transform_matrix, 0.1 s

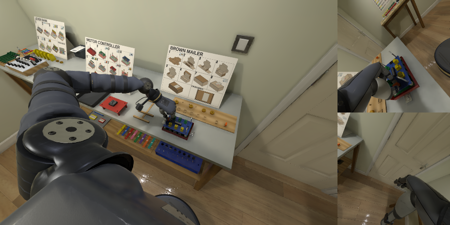R 357 -452 331, 0 0 -100, 100 0 0, 96, tips 15 -12 123, 21 106 124, 4 106 125, -13 107 122, -28 104 102. L 441 310 60, 11 -2 -99, -27 96 -4, 0, tips 16 -38 124, 16 -56 125, 7 -45 63, -10 -43 56, -22 -42 50. Base. Head 38 50. Camera 110 47 621, 50 40 -77, 62 -78 0
right matrix: 0.000 1.000 0.000 0.357 1.000 0.000 0.001 -0.452 0.001 0.000 -1.000 0.331; gripper: 0.096; thumb: 0.015 -0.012 0.123; index: 0.021 0.106 0.124; middle: 0.004 0.106 0.125; ring: -0.013 0.107 0.122; little: -0.028 0.104 0.102
left matrix: -0.957 -0.271 0.107 0.441 -0.274 0.962 -0.016 0.310 -0.099 -0.045 -0.994 0.060; gripper: 0.000; thumb: 0.016 -0.038 0.124; index: 0.016 -0.056 0.125; middle: 0.007 -0.045 0.063; ring: -0.010 -0.043 0.056; little: -0.022 -0.042 0.050
base: 0.000 0.000 0.000
head: 0.670 0.880

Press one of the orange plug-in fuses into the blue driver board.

left matrix: -0.957 -0.271 0.107 0.441 -0.274 0.962 -0.017 0.310 -0.098 -0.045 -0.994 0.063; thumb: 0.017 -0.048 0.121; index: 0.018 -0.046 0.122; little: -0.021 -0.041 0.051
head: 0.667 0.880
